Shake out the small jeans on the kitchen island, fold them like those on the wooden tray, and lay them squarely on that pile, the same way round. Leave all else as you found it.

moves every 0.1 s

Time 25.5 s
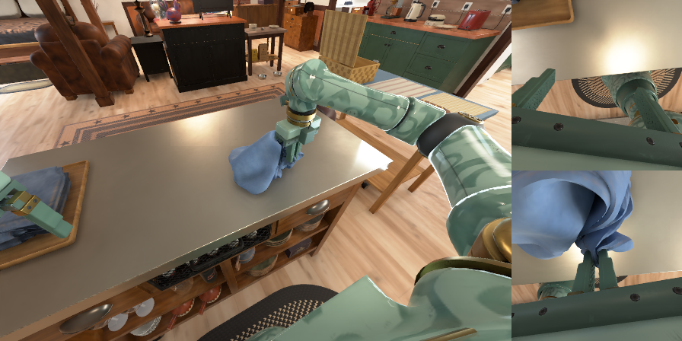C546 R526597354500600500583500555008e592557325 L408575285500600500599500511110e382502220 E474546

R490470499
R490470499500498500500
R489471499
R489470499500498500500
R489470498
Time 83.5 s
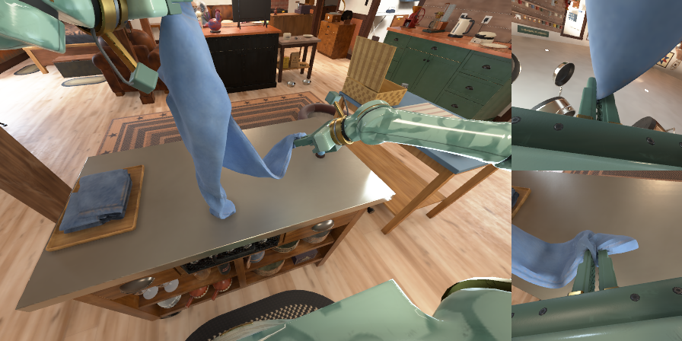C546 R531592368443564551567501574007e621550296 L472506350538504593408509537004e388516265 E483546

R500501499 L500500499
hold
hold
hold
hold
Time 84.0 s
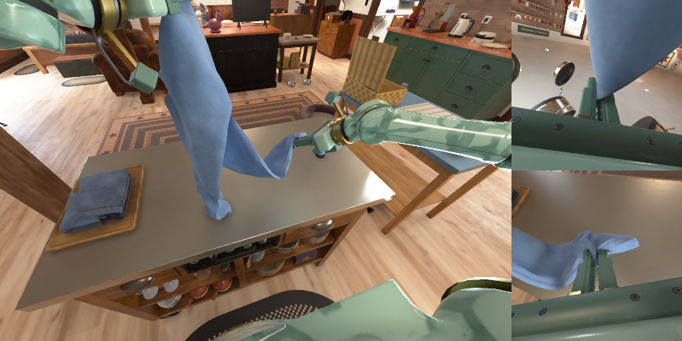C546 R531592368443564551567500574007e621550296 L472506350538503593408509537004e388516265 E483546

R500504500500500500532
R501505499500500500540
R508500497500500500540
R516493495500500500530
R516488494
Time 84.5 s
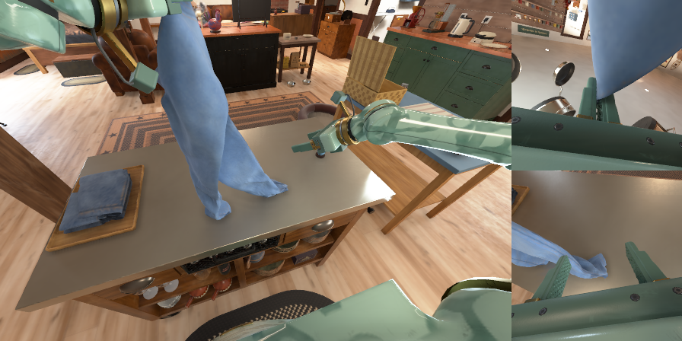C546 R536591367443565551567500574077e623549294 L472506350538503593408509537004e388516265 E483546

R513486495
R510486497
R509486497501499500500
R507484497501494502500
R505480496502489504500
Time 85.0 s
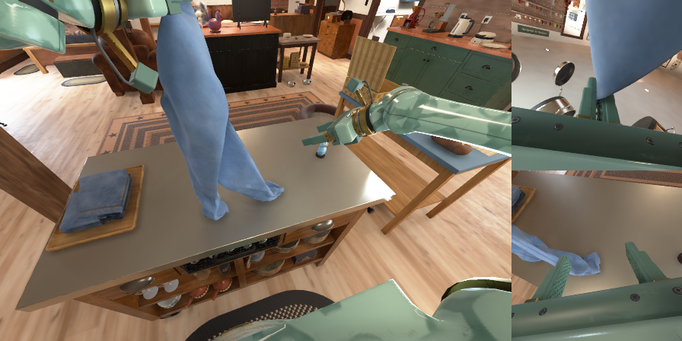C546 R540584365441564550565500576077e626546288 L472506350538503593408509537004e388516265 E483546

R503478497503486505500
R503478497503485505500
R503478497503486505500
R503478496503486505500
R503479496503486505500
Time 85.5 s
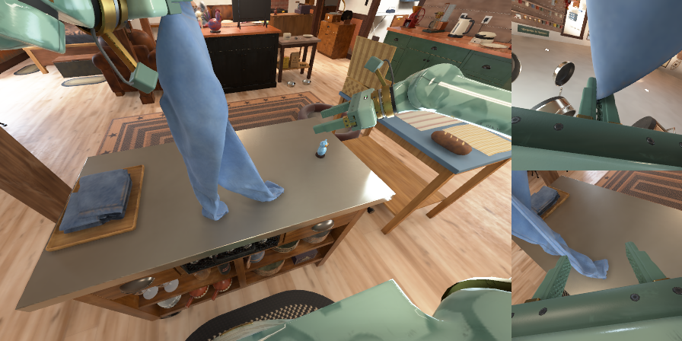C546 R542571363423555534541501591077e627545286 L472506350538503593408509537004e388516265 E483546

R503479496503485506500
R503478496503485506500
R503480496502487505500
R502487497501492503500
R500496498
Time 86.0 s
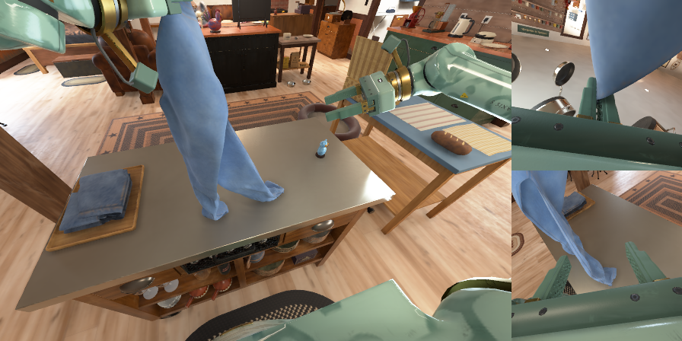C546 R543561362414547519521500598077e626545288 L472506350538503593408509537004e388516265 E483546

hold
hold
hold
E505493
E522473
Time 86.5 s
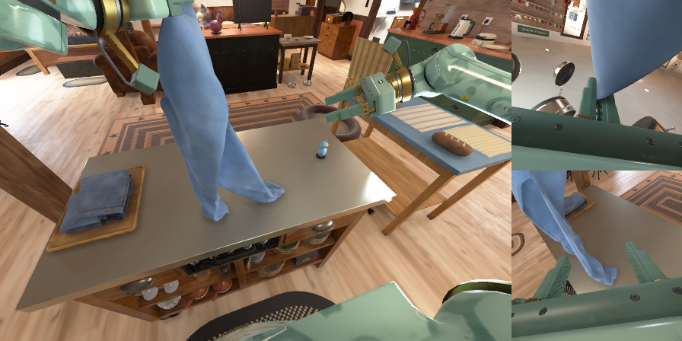C546 R544561361414547520523500597077e627545287 L473506350538503592408509538004e389516266 E483545

E544448
E556432
E551438
hold
hold
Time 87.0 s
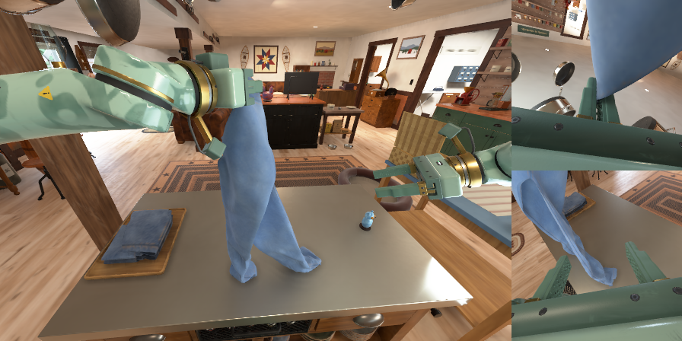C530 R573567347421547539544501590077e636550255 L500511351558503581419509558004e399521288 E496529

hold
hold
hold
hold
hold
hold
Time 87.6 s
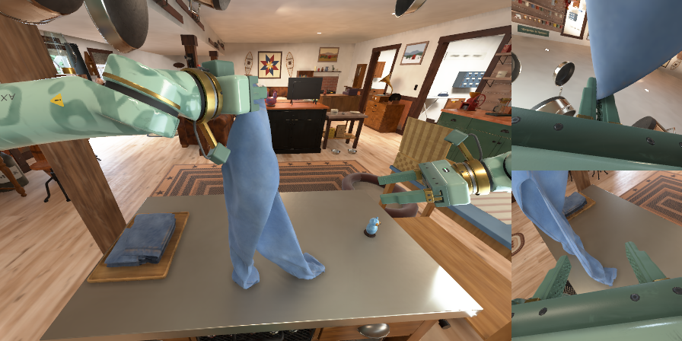C529 R574567346421547539545501589077e636551254 L501512351559503581420509559004e400522289 E497529

hold
hold
hold
hold
hold
hold
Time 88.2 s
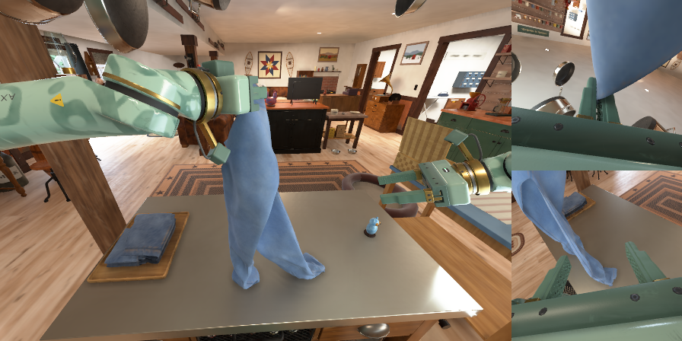C529 R574567346421547539545501589077e636551254 L501512351559503581420509559004e400522289 E497529

hold
hold
hold
hold
hold
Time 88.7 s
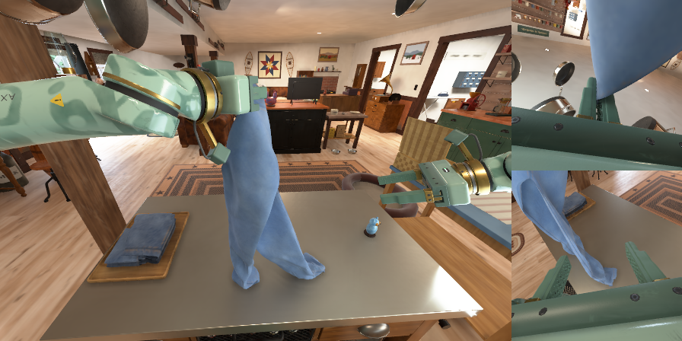C529 R574567346421547539545501589077e636551254 L501512351559503581420509559004e400522289 E497529

hold
hold
hold
hold
L499501498 B501500500
L499501496 B503499500
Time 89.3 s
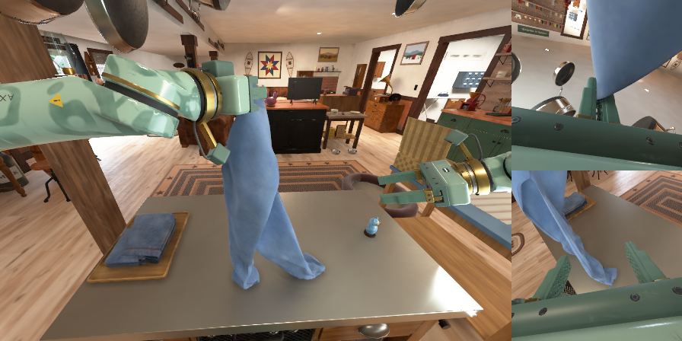C529 R574567346421547539545500589077e636551254 L501512351559503581420509559004e400522289 E497529

L498501494 B505498500
L497501492 B508496500
L496501490 B510495500
L496500489 B511495500
L496501487 B512495500
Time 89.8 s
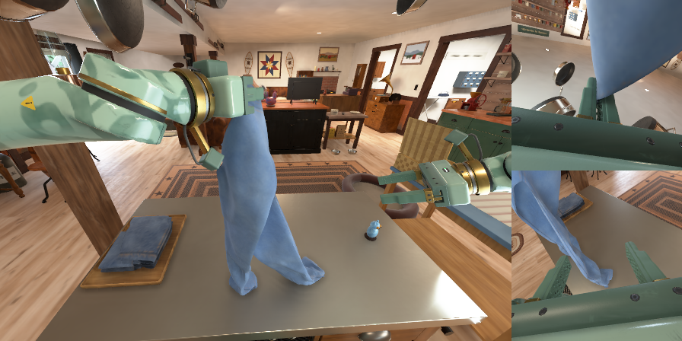C529 R574567346421547539545501589077e636551253 L499512346559503581420509559004e397521287 E497529

L494501485 B514494500
L494501484 B515494500
L495501486500500501500 B514494500
L495500486 B514494500
L494500485 B513494500
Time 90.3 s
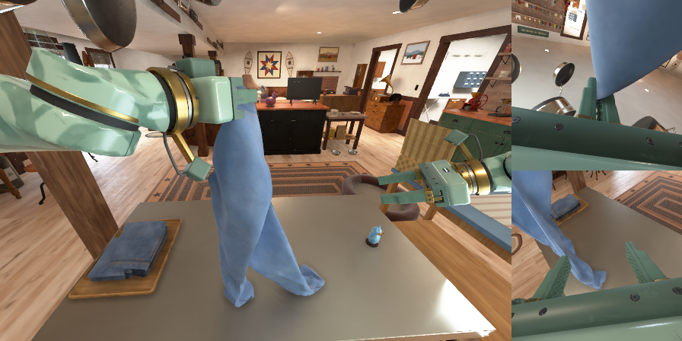C529 R574567346421547539545501589077e636551253 L496512338559504581419509559004e393520283 E497529

L495501487 B512495500
L496501489 B511496500
L497500490 B509496500
L498500493 B507497500
L499500494
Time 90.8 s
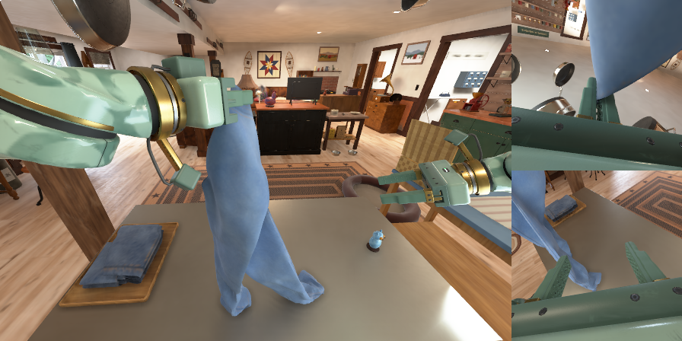C529 R574567346421547539545501589077e636551253 L495512334559504581420509559004e391519281 E497529

B502499500
L498501498
hold
hold
hold
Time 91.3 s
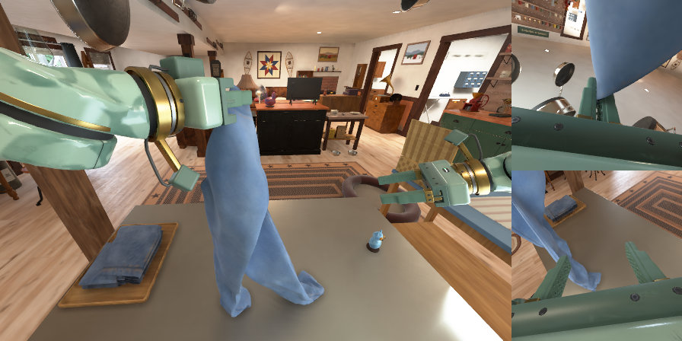C529 R574567346421547539545501589077e636551254 L495512333559504581420509559004e391519281 E497529

hold
hold
R500500499 L500502499
R500497499e500498501 Le500496499
R500493499e499495501 Le500494500
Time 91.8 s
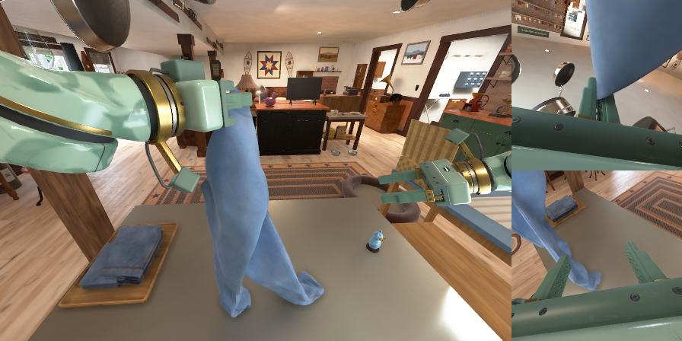C529 R574567346421547539545501589077e636551254 L495513333559504581420509559004e391520282 E497529

R500489499e499492501 Le500493501
R500487499e499489501 Le499492501
R500485500e499487501 Le499492501
R499483500e499485501 Le499491501
R499481499e499485501 Le499491502
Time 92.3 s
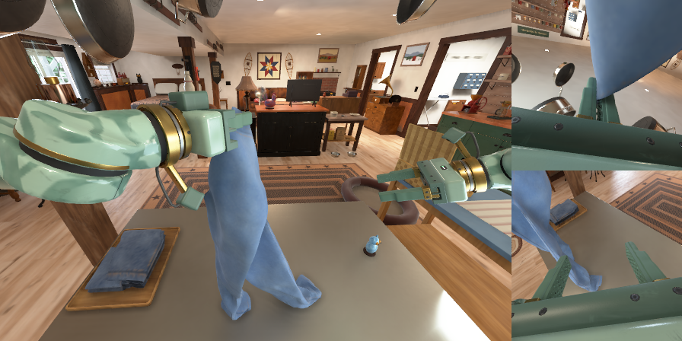C529 R574566347421547539545501589077e636554256 L495521335559504581419509559004e391525284 E497529

R500480499e499483501 Le499490502
R500480499e499482501 L500501499e499490502
R500480499e499483502 L500501499e499491502
R500480500e499484502 Le499491502
R500482500e499485502 Le500490501
